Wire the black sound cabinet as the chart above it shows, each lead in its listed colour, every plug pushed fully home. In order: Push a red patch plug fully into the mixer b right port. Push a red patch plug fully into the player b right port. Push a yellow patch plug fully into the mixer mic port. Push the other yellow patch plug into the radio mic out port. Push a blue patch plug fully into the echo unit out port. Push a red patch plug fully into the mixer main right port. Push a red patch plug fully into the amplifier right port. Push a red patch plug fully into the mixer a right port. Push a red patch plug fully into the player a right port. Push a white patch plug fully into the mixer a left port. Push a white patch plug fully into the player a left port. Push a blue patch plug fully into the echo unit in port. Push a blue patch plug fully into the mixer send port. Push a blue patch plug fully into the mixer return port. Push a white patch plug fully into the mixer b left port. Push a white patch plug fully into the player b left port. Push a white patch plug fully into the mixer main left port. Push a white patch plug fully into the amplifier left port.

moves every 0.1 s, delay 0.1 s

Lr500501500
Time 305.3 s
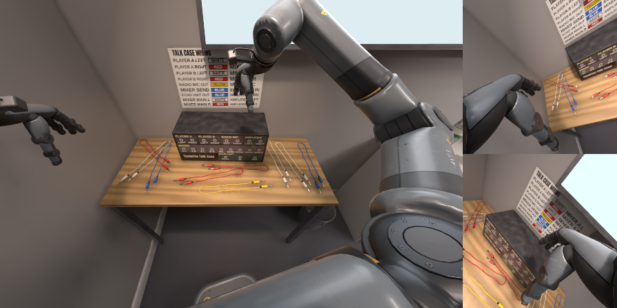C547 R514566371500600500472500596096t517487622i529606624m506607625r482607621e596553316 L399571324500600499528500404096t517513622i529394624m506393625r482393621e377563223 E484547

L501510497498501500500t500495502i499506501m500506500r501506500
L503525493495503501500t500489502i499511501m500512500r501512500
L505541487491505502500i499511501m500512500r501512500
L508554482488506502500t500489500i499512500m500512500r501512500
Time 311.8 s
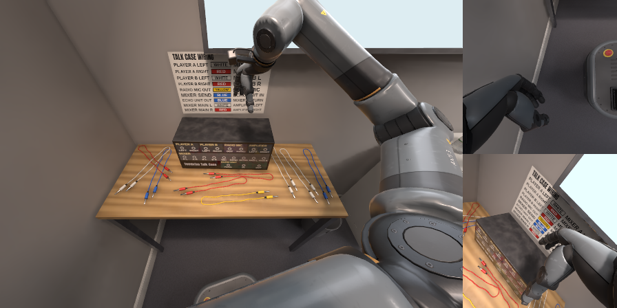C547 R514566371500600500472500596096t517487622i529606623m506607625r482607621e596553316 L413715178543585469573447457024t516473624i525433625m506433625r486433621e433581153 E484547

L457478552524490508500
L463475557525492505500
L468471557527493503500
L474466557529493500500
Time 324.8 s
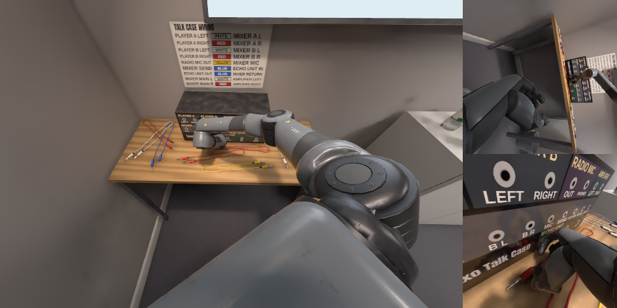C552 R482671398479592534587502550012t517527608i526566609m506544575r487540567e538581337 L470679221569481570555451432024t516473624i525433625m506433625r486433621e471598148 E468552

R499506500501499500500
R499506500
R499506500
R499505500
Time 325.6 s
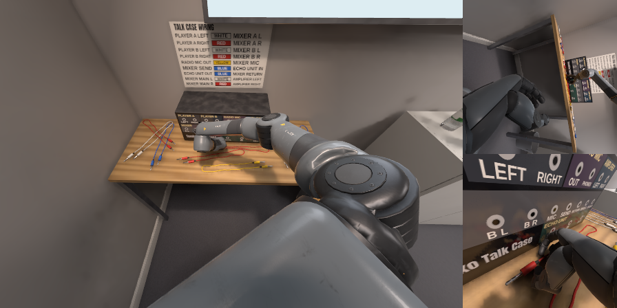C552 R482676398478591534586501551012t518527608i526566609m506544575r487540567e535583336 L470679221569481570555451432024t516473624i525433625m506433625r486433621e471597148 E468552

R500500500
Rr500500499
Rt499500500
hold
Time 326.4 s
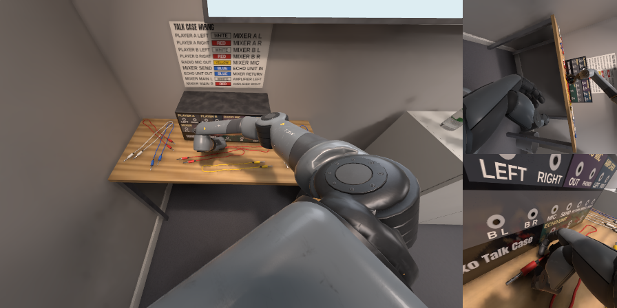C552 R482676398478591534586501551012t517527607i526566609m506544575r487540566e535583336 L470679221569481570555451432024t516473624i525433625m506433625r486433621e471597148 E468552

R500501500r500500501
R500502500
hold
R501502499
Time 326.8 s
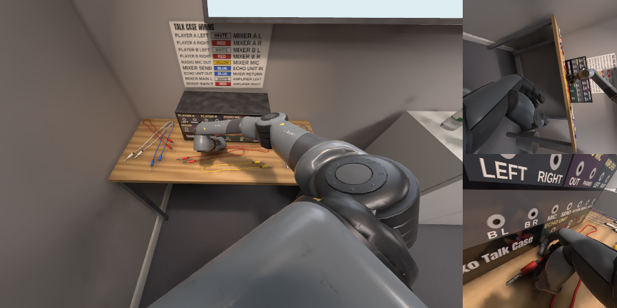C552 R482676399478591534586501551012t518527608i526566609m506544575r487540567e535583336 L470679221569481570555451432024t516473624i525433625m506433625r486433621e471597148 E468552

R501503499t499499500m500500499
hold
R500503500
R500503500
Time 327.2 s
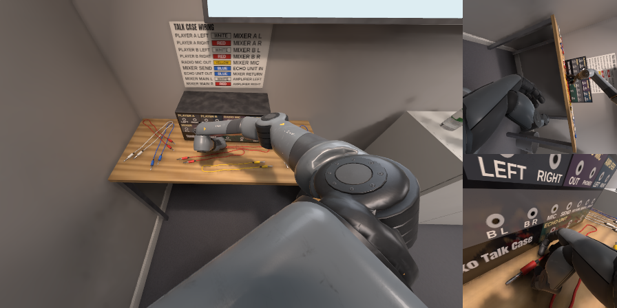C552 R482676398478591534586502551012t518526608i526566609m506544574r487540567e535583336 L470679221569481570555451432024t516473624i525433625m506433625r486433621e471597148 E468552

Rr500500499
hold
Rm500500501
hold
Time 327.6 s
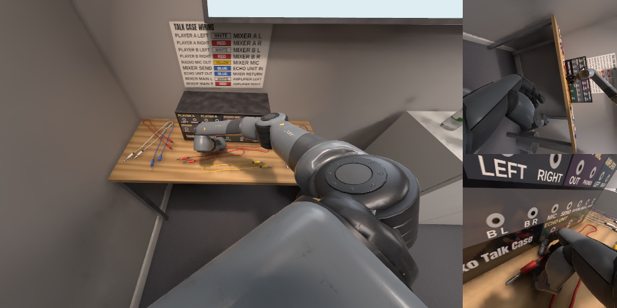C552 R482676398478592534586502551012t518526608i526566609m506544574r487540567e535583336 L470679221569480570555451432024t516473624i525433625m506433625r486433621e471597148 E468552

Rt498501500
hold
Rt498501499
hold
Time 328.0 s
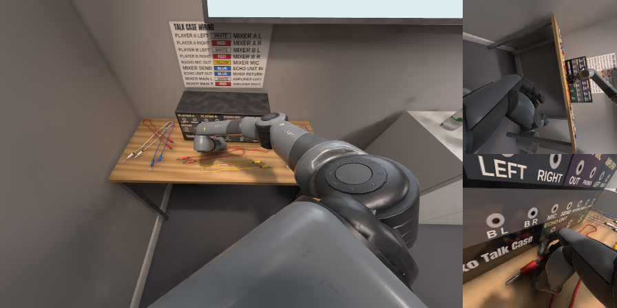C552 R482676398478592534586502551012t517526608i526566609m506544575r487540566e535583336 L470679221569480570555451432024t516473624i525433625m506433625r486433621e471597148 E468552

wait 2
Rt500501500
Ri500499500
Rt501505500i500495500
hold
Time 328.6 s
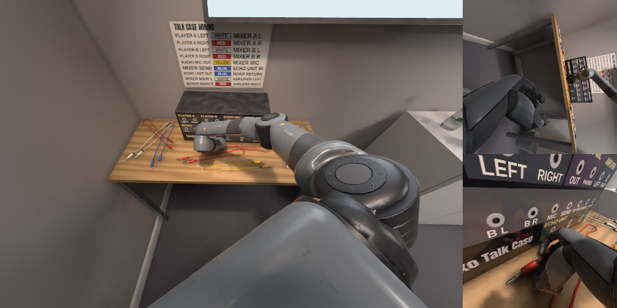C552 R482676398478592534586502551012t517527607i526566609m506544575r487540566e535583336 L470679221569480570555451432024t516473624i525433625m506433625r486433621e471597148 E468552

Ri499495500
R501501500i500495500
Ri500495500
Rt500501501i500495500
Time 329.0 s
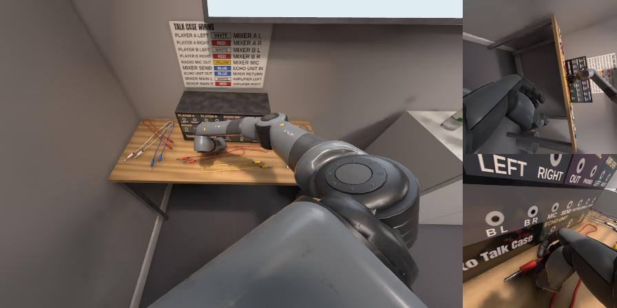C552 R482677398478592534586502551004t518531607i525560609m506544575r487540566e535583335 L470679221569481570555451432024t516473624i525433625m506433625r486433621e471597148 E468552

Rt500502501i500495500
Rt500504500i500495500
Rt500505500i500495500
Rt500500499i500495499
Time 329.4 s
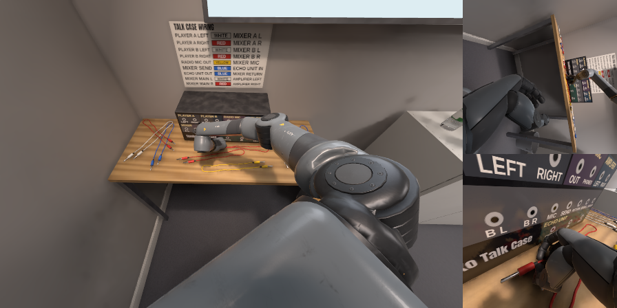C552 R482677398478591534586501551000t518533608i525554609m506544575r487540566e535583336 L470679221569481570555451432024t516473624i525433625m506433625r486433621e471597148 E468552

Ri500494498
R500501500t500501499i500498498
Rt501506498i500496497m500500498r500500499
R500502500t501509498i500495497m500500497r500500497
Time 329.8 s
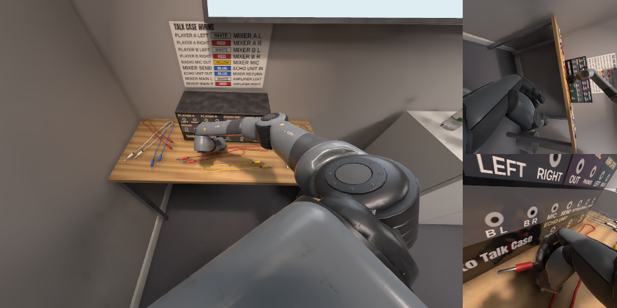C552 R482677398478591534586501551000t517533607i524550609m506544575r487540566e535583336 L470679221569481570555451432024t516473624i525433625m506433625r486433621e471597148 E468552

Rt501507498i500495497
R500501500m500500497r500500497
Rt500507497i499494496m500500497r500500497
Rt500509496i499492495m500500497
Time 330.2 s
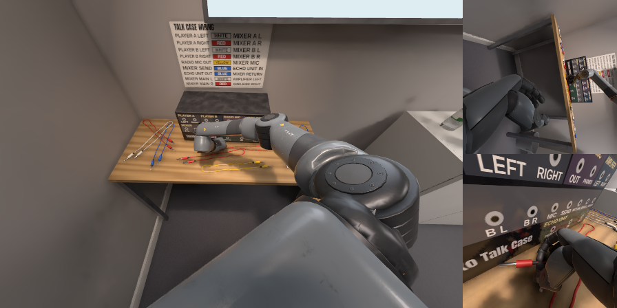C552 R482677398478591534586501551000t518535608i524550609m506544572r487540563e535583336 L470679221569481570555451432024t516473624i525433625m506433625r486433621e471597148 E468552

Rt501510496m500500497r500500497
Rt501511495i499490494m500500497r500500497
Rt501512494i499489493m500500497
Rm500500497r500501498
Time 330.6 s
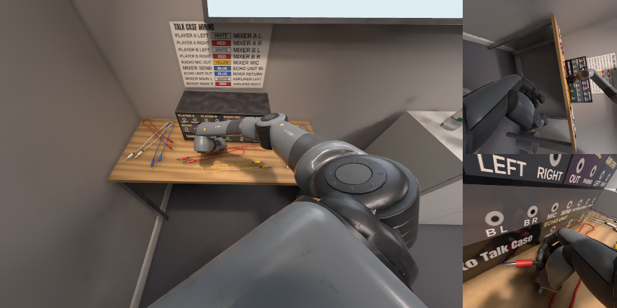C552 R482677398478591534586501551000t518536608i524550609m506544568r487540560e535583336 L470679221569480570555451432024t516473624i525433625m506433625r486433621e471597148 E468552

Rm500500497r500501498
Rm500500497
Rt501510495i500493494m500500499r500500501
Rt500501499i501504498m500499505r500499505
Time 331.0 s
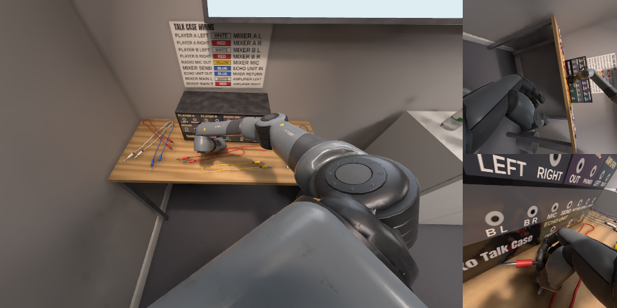C552 R482677398478591534586501551000t518536608i524550609m506544564r487541557e535583336 L470679221569480570555451432024t516473624i525433625m506433625r486433621e471597148 E468552

Rt499493500i501513500m500498508r500499508
Rt499490502i501515501m500498508r500499508
Rt499488502i501514501m500501506r500500507
Rt499490501i500506500
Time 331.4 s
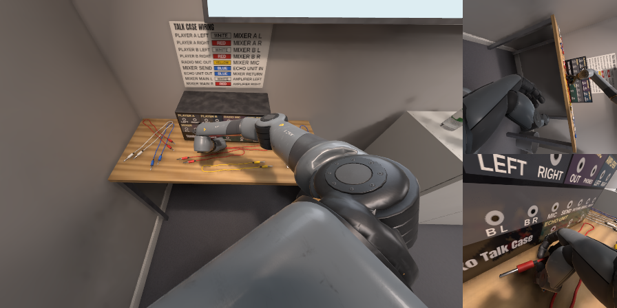C552 R482677398478591534586501551003t518532607i525561608m506542571r487540564e535583335 L470679221569481570555451432024t516473624i525433625m506433625r486433621e471597148 E468552

hold
Ri500499500m500501501
Rt500498500m500500501
Rt500499499
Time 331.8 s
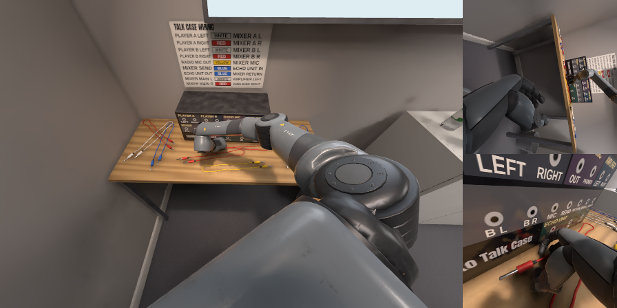C552 R482677398478592534586501551015t517524607i526567609m506544574r487540568e535583336 L470679221569481570555451432024t516473624i525433625m506433625r486433621e471597148 E468552

Rt500500499m500500501r500501500
Rt500502500
R500498500t500503500r500501499
R502494500m500500501r500500499
R503489500t500502500
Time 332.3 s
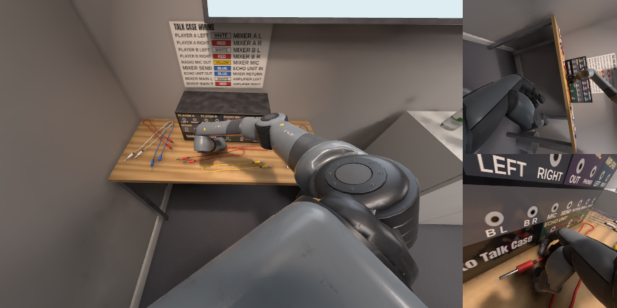C552 R482676398479592534586501551013t517525607i526566609m506544575r487541568e536582336 L470679221569481570555451432024t516473624i525433625m506433625r486433621e471597148 E468552

R504487500
R504488500t500501501
R502490500
R501494500
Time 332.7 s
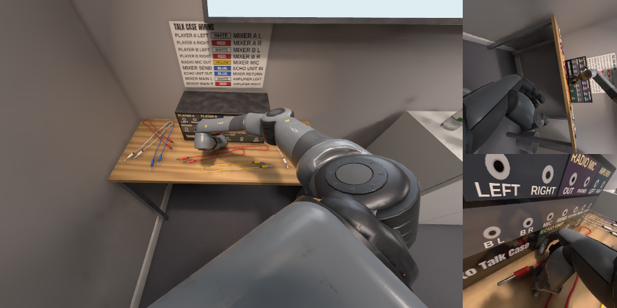C552 R483672398478591534586501551012t517526607i526566609m506544575r487541567e539580337 L470679221569481570555451432024t516473624i525433625m506433625r486433621e471597148 E468552

hold
hold
hold
R498501501500501500500
R497503501500504500500
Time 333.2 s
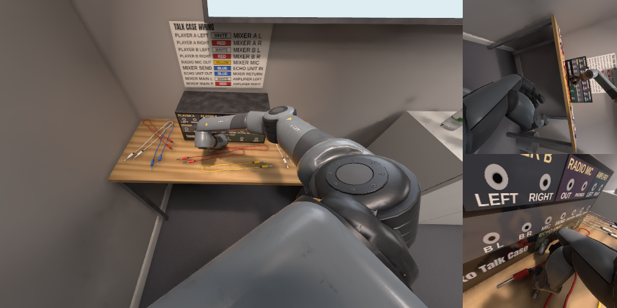C552 R484670398478591534586501551012t517527608i526566609m506544575r487541567e539579338 L470679221569481570555451432024t516473624i525433625m506433625r486433621e471597148 E468552

R496503501499505500500
R495504501499505500500
R495504501500506500500
R496504500500506500500
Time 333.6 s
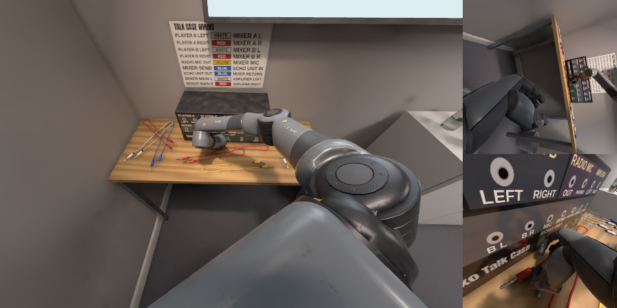C552 R482672399481592535589502545012t517527608i526566609m506544575r487541567e535581337 L470679221569481570555451432024t516473624i525433625m506433625r486433621e471597148 E468552

R497504500500504500500
R497505501500503500500
R498505501500503500500
R498505500
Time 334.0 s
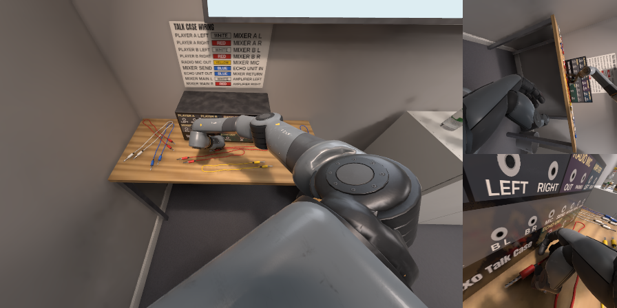C552 R481674399483592536592502539012t517527608i526566609m506544575r487541567e530583335 L470679221569481570555451432024t516473624i525433625m506433625r486433621e471597148 E468552

R499506499
R500506499
R501506500
R500500500
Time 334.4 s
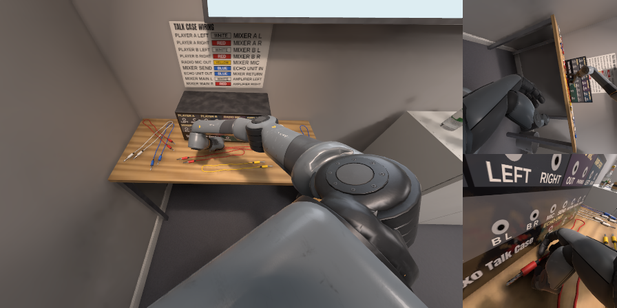C552 R480676399484592536593502537012t517527608i526566609m506544575r487541566e527584333 L470679221569481570555451432024t516473624i525433625m506433625r486433621e471597148 E468552

Rr500499501
hold
hold
hold
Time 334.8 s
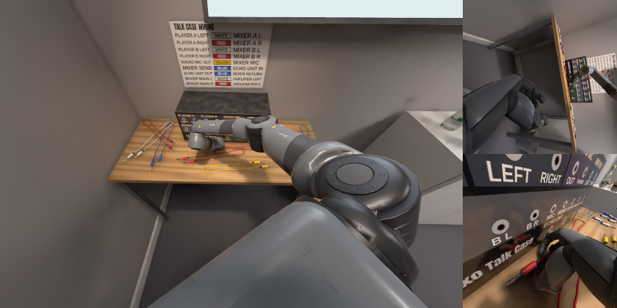C552 R480676399484592536593502537011t517527608i526566609m506544575r487540567e528584333 L470679220569481570555451432024t516473624i525433625m506433625r486433621e471597148 E468552

Rr500501500
hold
hold
R501501501
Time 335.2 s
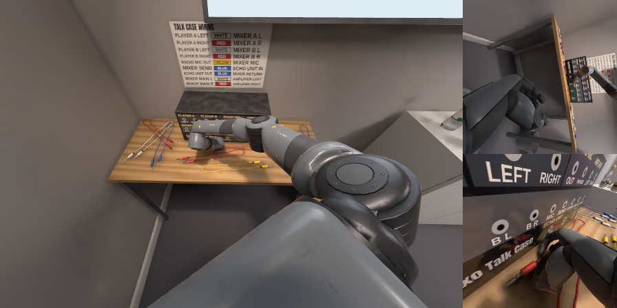C552 R480676399484592536593502538011t517527608i526566609m506544575r487540567e528584333 L470679221569481570555451432024t516473624i525433625m506433625r486433621e471597148 E468552

R501502501
R500503500
R500503500
hold
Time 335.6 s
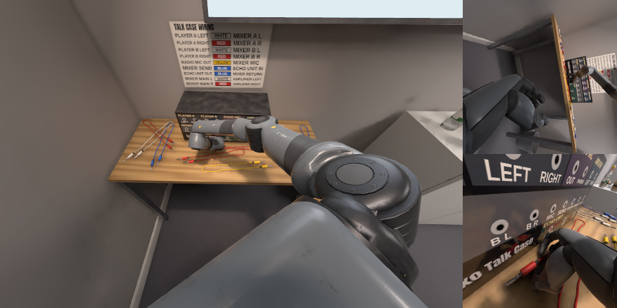C552 R481676399484592536593502537011t517527608i526566609m506544575r487541567e527584334 L470679221569480570555451432024t516473624i525433625m506433625r486433621e471597148 E468552

R499503501r500499500
R499503501
hold
hold
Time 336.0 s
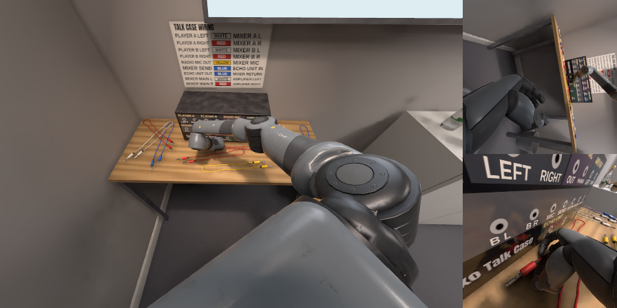C552 R481676399484592536593501537011t517527608i526566609m506544575r487540566e527584333 L470679221569480570555451432024t516473624i525433625m506433625r486433621e471597148 E468552

Rr500500501
Rt500505500i500495501
R498502500
Ri500495500
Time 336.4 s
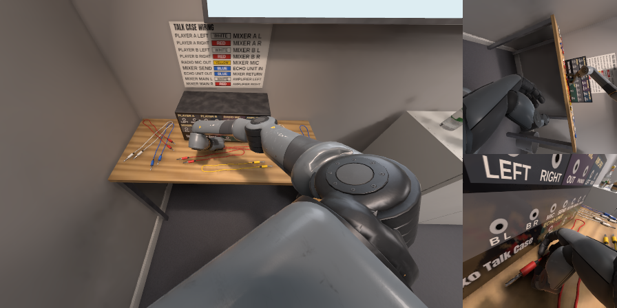C552 R481676399484592536593501537010t517527608i526565609m506544575r487540566e527584333 L470679221569480570555451432024t516473624i525433625m506433625r486433621e471597148 E468552

R498501501i500494500
Ri500494500
Rt500501500i500494500
Rt500503499i500494499
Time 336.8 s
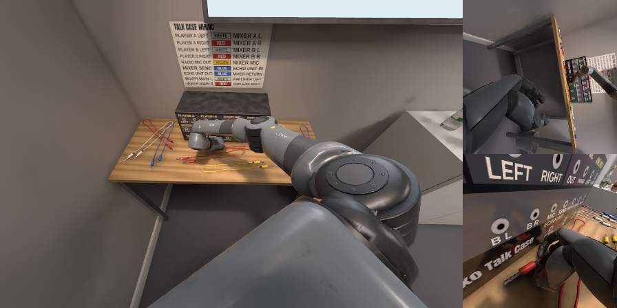C552 R480676399484592536593502537002t517532608i525558610m506544575r487540567e527584333 L470679221569481570555451432024t516473624i525433625m506433625r486433621e471597148 E468552

Rt500504499i500494499
Rt500504500i500494499
Rt500504500i500495499
Rt500504500i499495499
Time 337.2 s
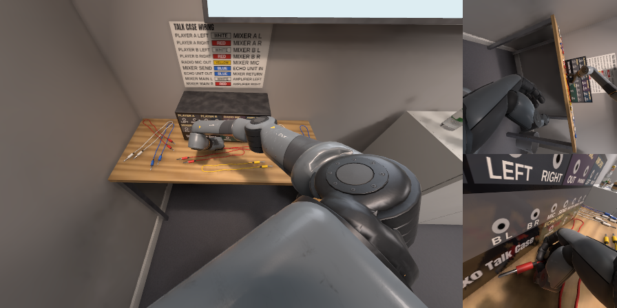C552 R480676399484592536593502538000t517535608i524552609m506544575r487540567e527584333 L470679221569481570555451432024t516473624i525433625m506433625r486433621e471597148 E468552

R500501500t500505500
Rt500506499i500499499
Rt501504498i500496497m500500499
R500501500500501500500t501508495i499492494m500500497r500500497
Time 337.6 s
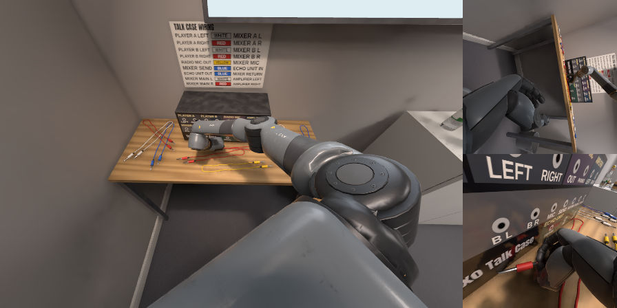C552 R480676399484592536593502538000t517536609i524551610m506544575r487540567e527584333 L470679221569481570555451432024t516473624i525433625m506433625r486433621e471597148 E468552

Rt502510494i499489492
Rt501509495i499490493m500500497r500500497
Rm500500497r500500497
Rm500500497r500500497
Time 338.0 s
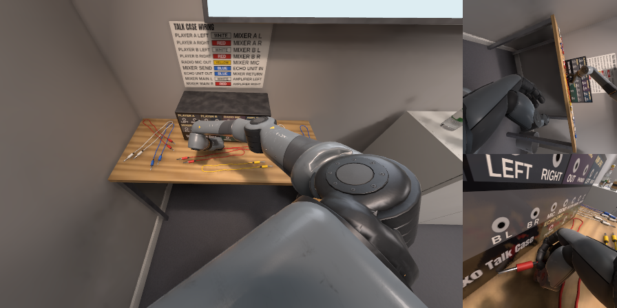C552 R480676399484592536593502537000t517537608i524551609m506544572r487540564e527584333 L470679221569481570555451432024t516473624i525433625m506433625r486433621e471597148 E468552

Ri499491494m500500497r500500497
Rt501506497i500493496m500500497r500500497
Rm500500497
Rr500500498
